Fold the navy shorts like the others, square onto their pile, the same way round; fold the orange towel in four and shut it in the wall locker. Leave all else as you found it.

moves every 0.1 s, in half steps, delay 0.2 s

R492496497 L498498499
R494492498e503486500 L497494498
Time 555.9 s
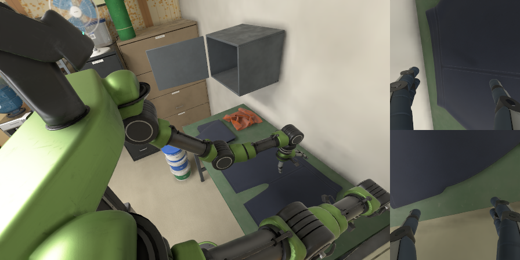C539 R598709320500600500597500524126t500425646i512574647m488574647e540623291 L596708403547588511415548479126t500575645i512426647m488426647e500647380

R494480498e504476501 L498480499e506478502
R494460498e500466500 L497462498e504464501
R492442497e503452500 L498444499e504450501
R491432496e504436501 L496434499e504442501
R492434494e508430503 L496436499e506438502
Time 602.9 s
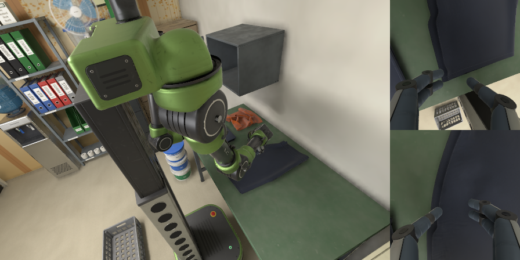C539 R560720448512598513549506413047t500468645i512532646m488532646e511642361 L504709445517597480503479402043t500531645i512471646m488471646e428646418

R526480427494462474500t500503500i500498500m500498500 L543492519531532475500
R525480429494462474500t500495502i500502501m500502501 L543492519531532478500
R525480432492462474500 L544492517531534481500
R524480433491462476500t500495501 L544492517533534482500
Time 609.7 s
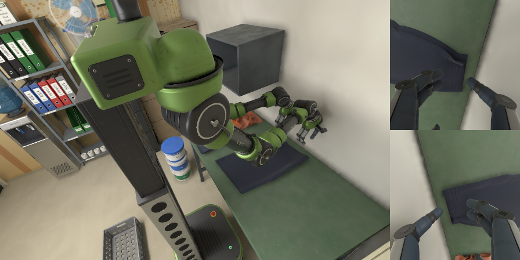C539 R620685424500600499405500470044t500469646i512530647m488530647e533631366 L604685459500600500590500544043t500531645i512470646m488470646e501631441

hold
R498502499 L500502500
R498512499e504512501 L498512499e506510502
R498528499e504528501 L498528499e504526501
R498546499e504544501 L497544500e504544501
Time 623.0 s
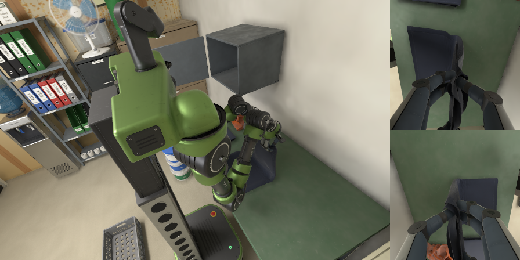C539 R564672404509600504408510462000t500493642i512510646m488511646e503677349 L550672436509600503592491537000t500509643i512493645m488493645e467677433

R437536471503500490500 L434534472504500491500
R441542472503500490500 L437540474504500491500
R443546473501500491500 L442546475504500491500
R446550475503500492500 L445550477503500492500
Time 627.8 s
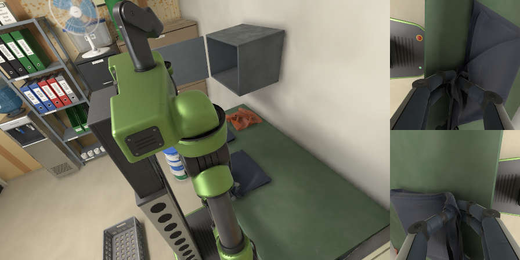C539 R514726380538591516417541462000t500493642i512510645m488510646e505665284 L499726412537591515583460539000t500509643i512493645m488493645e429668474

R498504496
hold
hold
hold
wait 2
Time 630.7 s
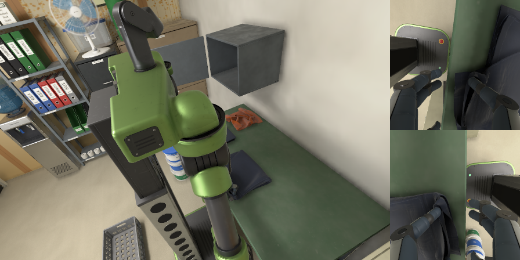C539 R505727376514599506410515459051t500465645i512533646m488533646e501664282 L489727408514599506590485541049t500534645i512468646m488468647e426668474

R477500491496500509500 L476498492496500509500
R480498493497500508500 L479498492497500508500
R485496494498500506500 L485498494498500506500
R491490496498500506500 L491490496498500506500
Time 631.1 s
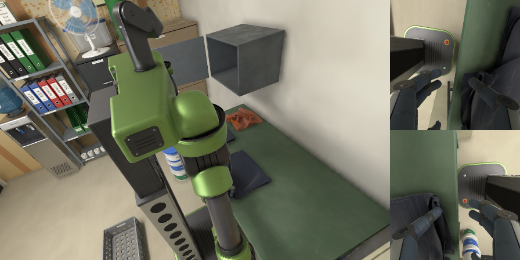C539 R500727374508600504410509458050t500466646i512533646m488533646e503664282 L485726406508600503591491541050t500534645i512467647m488467647e427668475

R497480498 L497480498
R498468499 L500468500
R500460500499500502500 L502460501499500502500
R503454502 L505454504
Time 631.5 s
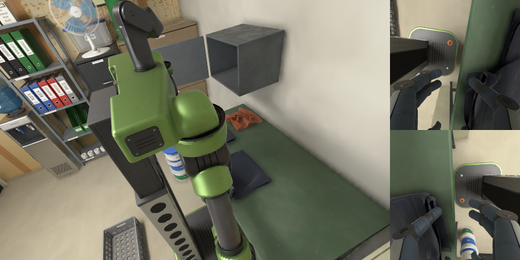C539 R499724374506600503409506458050t500466646i512533646m488533646e502664282 L484724406506600502591494542050t500534645i512467647m488467647e427668474

R509450504 L509450504
R520446507 L517446507
R526444509 L523444509
R523452509 L523454509
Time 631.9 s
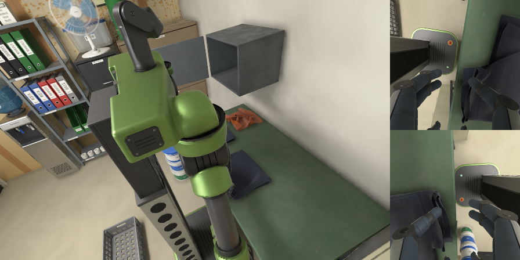C539 R501716374505600502409506458050t500466646i512533646m488533646e500664281 L485716406505600502591495541050t500534645i512467647m488467647e425668473

R517466507 L517466507
R509480504 L512480504
L506490502
hold
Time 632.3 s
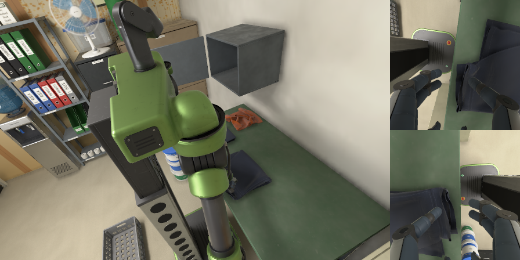C539 R504709376505600503409506458050t500466646i512533646m488533646e494665282 L489709408505600502591495542050t500534645i512467647m488467647e422669470

R500500500
hold
hold
hold
R500500500
R500502500
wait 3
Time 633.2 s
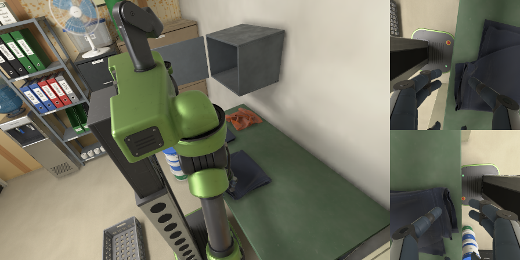C539 R504709376505600502409506458050t500466646i512533646m488533646e494665282 L489709408505600502591495541050t500534645i512467647m488467647e422669469

R503500502t500501499 L502500501i500501500m500501500
R506498505i500499500m500499500 L506500505t500497500i500503500m500503500
R514498508t500501500 L513498509t500500501i500501500m500501500
R522496511 L521496515t500499500
R531496515500502503500i500499500 L531496522499500502500i500499500m500499500
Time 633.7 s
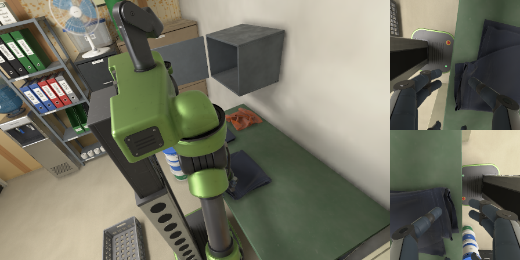C539 R505709376505600502409506458049t500467645i512533646m488533646e493665282 L489709408505600502591495541048t500534645i512468647m488468647e422669469

R540496520 L539496528
R549496524500502503500 L546496536
R557496527499502502500 L552496541500500503500
R563496529499502502500 L557496544
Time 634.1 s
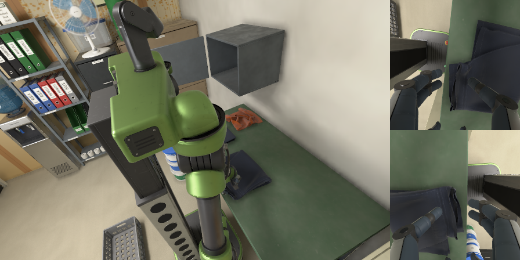C539 R510708378504600502409505459048t500467646i512533646m488532646e486667285 L494708411504600501591496542047t500533645i512468647m488468647e417669465

R565496530499502502500 L560498544
R566498528499504502500 L560498544499500502500
R565498530499504502500 L560498544
R563498529 L559498545499500502500
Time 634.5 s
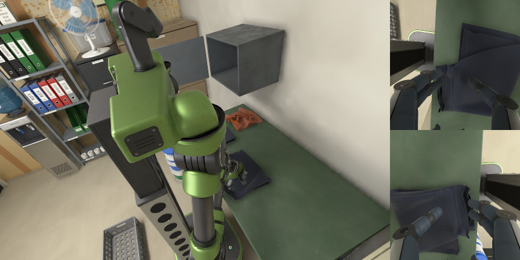C539 R520708383502600502409503460048t500467646i512532646m488532646e477671295 L503708418502600501591497542047t500533645i512468647m488468647e414671454

R564498527499502502500 L559498545
R564498527500502503500 L557498544499500502500
R564498527499502504500 L557500544
R563502529499502504500 L558502543499498504500
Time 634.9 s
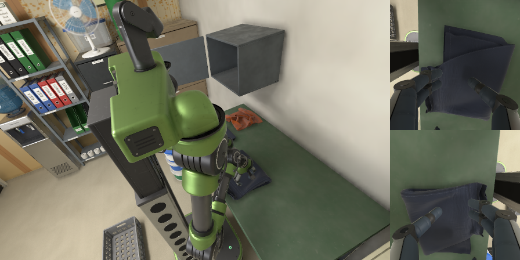C539 R532708389501600501408501461048t500467646i512532646m488532646e476676310 L515707427501600500591499542047t500533645i512468647m488468647e419675441

R562506528496502505500 L558504543499498504500
R562512528496500505500 L557510544498498506500
R560518527498500506500 L555516543498498506500
R560522527498500506500 L554522542497498508500
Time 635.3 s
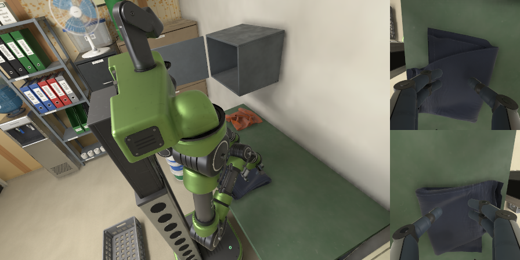C539 R541708393498600500407498462048t500467646i512532646m488532646e480678318 L523708433499600499591501542047t500533645i512468647m488468647e426677437

R558526525498500506500 L552526541497498508500
R553526522498500506500 L547526537498500506500
R546524519498500506500 L542526534498500506500
R537520517 L533522526
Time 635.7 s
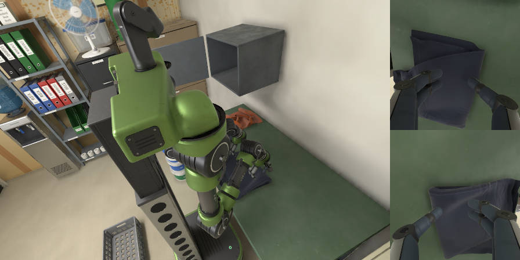C539 R552712397494600498408494462048t500467646i512532646m488532646e486679328 L533711441494600497590506543047t500533645i512468647m488468647e437679434

R529516514499500502500 L526518522499498504500
R519512509499500502500 L517512515
R512506504 L511506508
R506502502 L505502504
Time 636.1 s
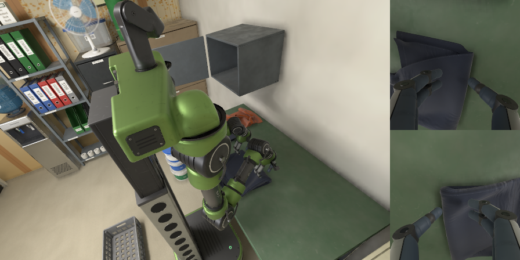C539 R559716401491600497408491463048t500467646i512532646m488532646e491679334 L539716446491600496590510543047t500533645i512468647m488468647e445679434

hold
R500500500
L498500499
hold
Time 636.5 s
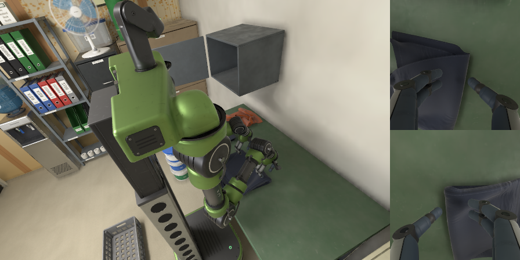C539 R561717401490599497408490463048t500467646i512532646m488532646e492679336 L541717447490599496589510543047t500533645i512468647m488468647e447679434

hold
R498500499 L498500499
R498502499 L498502499
R498506499499500502500 L500506500499500502500
R498512499 L499512502
R500516500499500504500 L500516503498502503500
R500520500499500504500 L499522502
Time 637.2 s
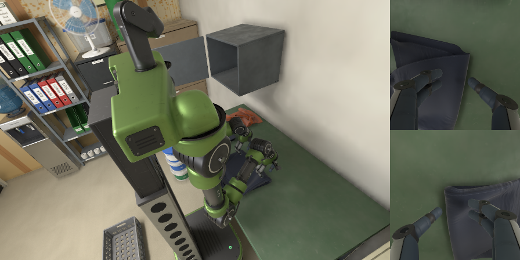C539 R561718401490599496408489463048t500467646i512532646m488532646e492679336 L541717447490599496589511543047t500533645i512468647m488468647e447679434

R500524500499500504500 L500524503499502504500
R498526499498500503500 L499526502498500506500
R498526499498500506500 L500526503498500506500
R498528499498500506500 L500526503496500505500
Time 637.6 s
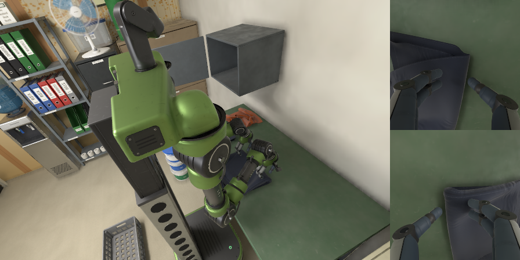C539 R561721401488599496408487463048t500467646i512532646m488532646e493679336 L541721448488599495590513542047t500533645i512468647m488468647e447679434

R500526500498500506500 L500526503498502503500
R500526500 L502524501498502503500
R500520500498500503500 L500520500499502504500
R498516499 L500516500
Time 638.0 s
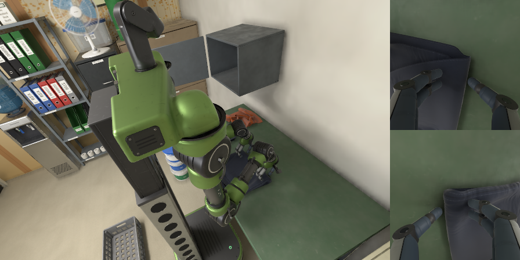C539 R561726401484599495409483463048t500467646i512532646m488532646e494679337 L541725448485599493589517542047t500533645i512468647m488468647e449679434

R498512499 L499512502
hold
Rt500499500 L497504500t500501501
R497506498499500502500
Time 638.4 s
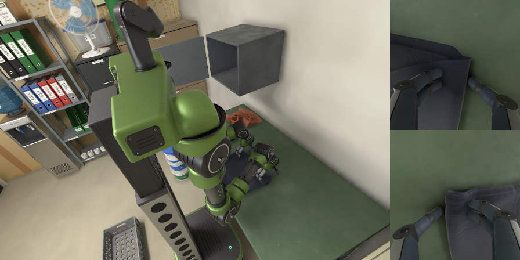C539 R561728402483598494409482463048t500468645i512532646m488532646e494679337 L542728448483598493589518541047t500532645i512468647m488468647e450679434

Rt500498500 L498504499499500502500
Lt500502501
hold
Rt500498501 Lt500503501
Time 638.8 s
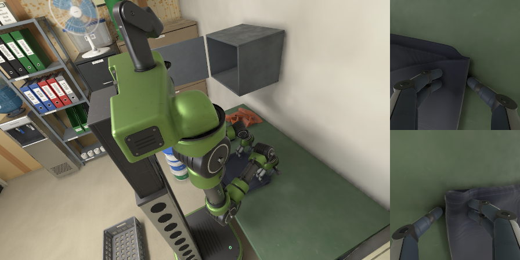C539 R561728402483598494409482463048t500468645i512532646m488532646e494679338 L542728448483598493589518541046t500532645i512468647m488468647e450679434

Rt500504501i500495500m500495500 L494506498t500496500i500505500m500505500
R495506496499500504500 L492506497t500495500
R491506496 L491506496499500504500i500505500m500505500
R488506493t500505500i500495500m500495500 L489504495t500495500i500505500m500505500
R488506493498500506500t500505500i500495500m500495500 L488504496498500506500t500496500i500505500m500505500
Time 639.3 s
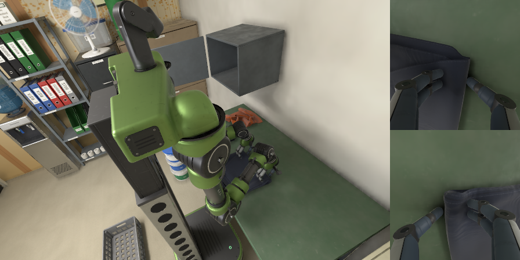C539 R561728402483598494409482463042t500471645i512529646m488529646e494679338 L542729448483598493589518541040t500528645i512472647m488471647e450679434

R488506493i500495500m500495500 L486504495t500496500i500505500m500505500
R489506495t500504500i500495500m500495500 L488504496t500496500i500505500m500505500
R488506493498500503500t500504500i500495500m500495500 L489504495499500504500t500496501i500505500m500506500
R488506493498500503500t500504500i500495500m500495500 L489504495i500505500m500506500
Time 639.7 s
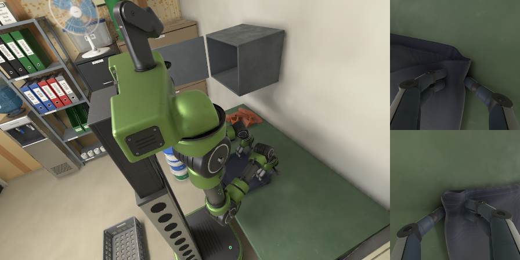C539 R560729401481598493409480463032t500475645i512524646m488524646e494679337 L540729448481598492589520541031t500524645i512477647m488475647e450679434

R488506493496500505500t500504500i500495500m500495500 L488504493499500504500t500495500i500506500m500506500
R489504495t500504500i500496500m500495500 L486506495496500505500t500494500i500506500m500506500
R489504495499500504500i500496500m500496500 L486506495t500499499i500506499m500507499
R491504496t500503500i500496500m500496500 Li500507499m500507499
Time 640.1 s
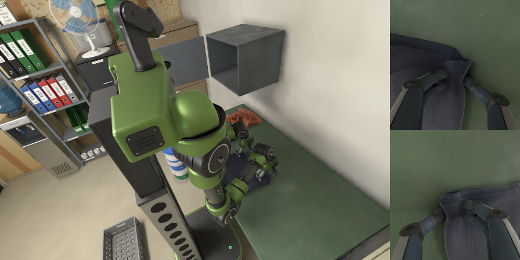C539 R559729400480598492409478463024t500479645i512520646m488519646e494679337 L539728447480598492589521541026t500522646i512480647m488479647e450679434

Rt500504500i500496500m500496500 L491506496i500507499m500507499
R494504495499500502500i500496500m500496500 L492504497500500503500m500507499
R495504496t500504500i500496500m500495500 Lt500501500i500506499m500507499
Rt500499500i500495500m500495500 Li500506499m500507499
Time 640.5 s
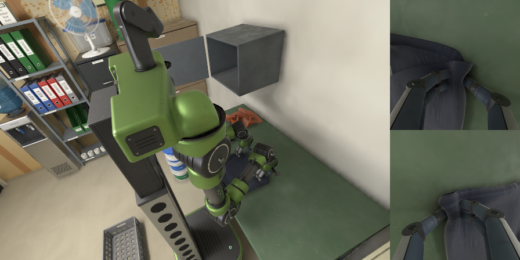C539 R558729400478597492410477463017t500482645i512516646m488515646e494679337 L538729447479597491588523541022t500523645i512485647m488483647e449679434

Ri500495500m500494500 Li500506499m500504499
Ri500494500m500494500 L498506499t500501500i500506499m500502499
Ri500494499m500493499 Li500506499
Ri500493499m500498499 Li500507499
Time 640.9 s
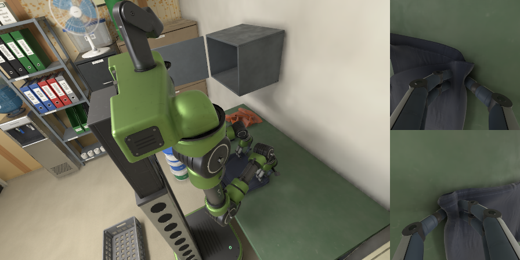C539 R557729400477597492410476464016t500480646i512513647m488513647e494679337 L538728447478597491588524541021t500525645i512488647m488486647e449679434

Rt500501500i500497499m500497499 Lt500495499i500505498m500506498
Rt500510496i500491496m500490496 Lt500485495i500512494m500513495
Rt500520491i500483492m500482492 Lt500476490i500518490m500520491
Rt500526487i500478489m500477489 Lt500477490i500519490m500520491
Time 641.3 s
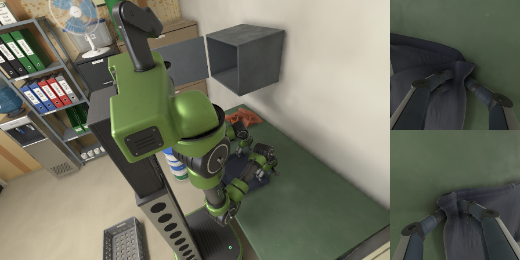C539 R557729400477597492410476464015t500480646i512512648m488512647e494679337 L538729447478597491588524541017t500523644i512491647m488487646e450679434

Lt500482492
Rt500520491 Lt500483493
Ri500481491 Li500518491
hold
hold
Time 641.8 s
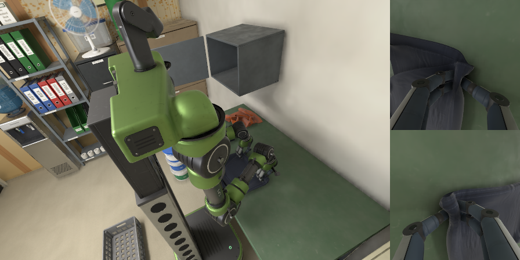C539 R557728400477597492410476463005t500486642i512509646m488508646e494679337 L538729447478597491588524541006t500516642i512493645m488493644e450679434

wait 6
R497506498 L496500499
R495502496500500497500 L496498499501500498500
R494496495501500496500 L494492498501500496500
R490488493502500494500 L492484497502500494500
R488478493503500492500 L489474495503500492500
R486470492503500492500m500481491 L486466492503500492500
R484462491504500491500 L483462493504500491500m500515493
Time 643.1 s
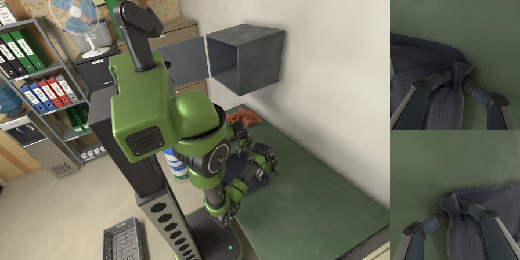C539 R557727400479597492410478463004t500487642i512508646m488508646e493679336 L537728447479597491588522541005t500516642i512494645m488494644e448679434

R481458489504500488500 L481458491505500489500i500518492
R480456490504500488500 L481456491505500489500
R480456490504502491500 L480456490504500491500t500482492
R480456490503502492500 L480456490503500492500t500481492i500518491m500516492
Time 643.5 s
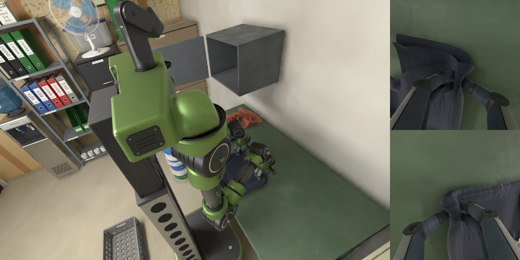C539 R554721398485599495408484463004t500487642i512508646m488508646e489679332 L535721445485599494590516541005t500516642i512494645m488494645e442679434

R478458489503502492500 L479458492502500494500
R477458488503502492500 L479458492503502492500
R477458488503502492500 L477458491503502492500
R477456488502502494500 L475458489503502492500
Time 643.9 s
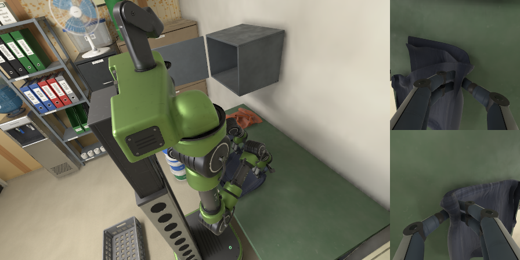C539 R552715397490599497408489463004t500487642i512508646m488507646e487679329 L532714444490599496590511542005t500516642i512495645m488494645e439679433

R477458488502502494500 L477458488502500494500
R477458488502502494500 L475458489502500494500
R475460487503502492500 L475460489502500494500
R474462488502502494500 L475462489503502492500
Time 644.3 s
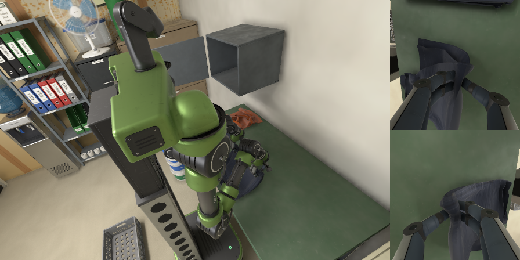C539 R547707395494600499407494464004t500487642i512508646m488507646e484679325 L528707442494600498591506541005t500516642i512495645m488494645e434678434

R474466488502502494500 L475466489
R478470489502502494500 L479470492502500494500
R483476490 L483476493501500496500
R488482493 L486482495
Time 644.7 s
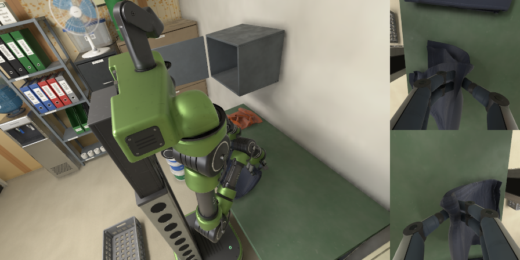C539 R544701393498600500406498465004t500487642i512508646m488507646e482679323 L525701441498600499591502540005t500516643i512495645m488494645e430678434

R492488497501500498500 L491488496
L494492498501500498500
hold
hold
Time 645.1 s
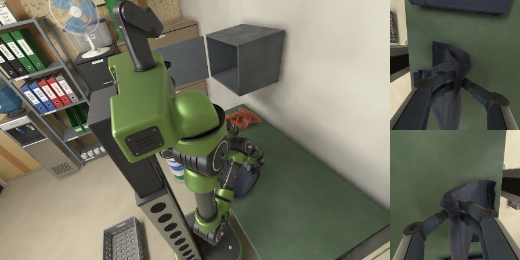C539 R542698392499600501406500466004t500487642i512508646m488507646e482678321 L523698440500600500592500540005t500516643i512495645m488494645e428677434

hold
R498498499
R498490499e500492500 L500492500e501492498
R498478499e500480500 L500480500e501480498
R498462499e498464499 L498464499e500464500
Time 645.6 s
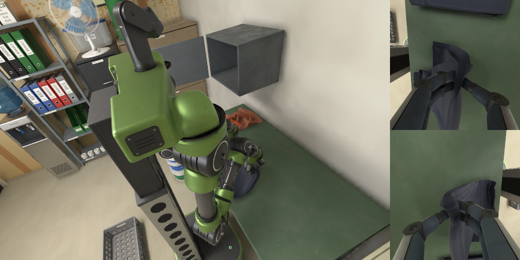C539 R542698392500600501406500466004t500487642i512508646m488507646e481678321 L522697440500600500591500540005t500516643i512495645m488494645e428677434

R498450499e500454500 L498448499e503454500
R498436499e502448504 L498436499e506450499
R498434499e502448504 L498434499e506448499
R498438499e503448502 L497438500e503448500
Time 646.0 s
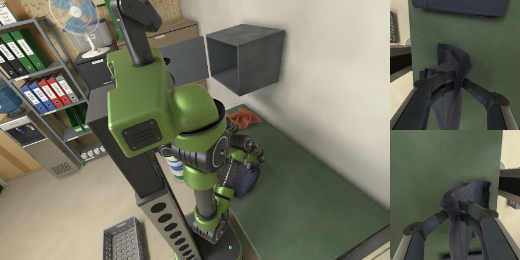C539 R542692392500600501406500466004t500487642i512508646m488507646e482674321 L522692440500600500591500540005t500516643i512495645m488494645e428673434

R498448499e500448500 L497446500e500448500
R498450499e498448499 L497448500e500448500
R498448499e498448499 L498448499e500448500
R498446499e500448500 L498446499e500448500
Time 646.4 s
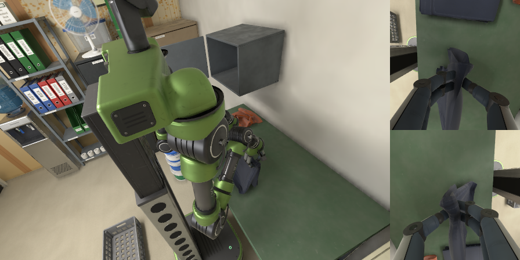C539 R542682392500600501406500466004t500487642i512508646m488507646e482665322 L522682440500600500592500540005t500516643i512495645m488494645e429664434

R498446499e500448500 L498446499e500448500
R498448499e498448499 L498448499e500448500
R497448498e498448499 L498448499e500448500
R497448498e498448499 L498448499e500448500
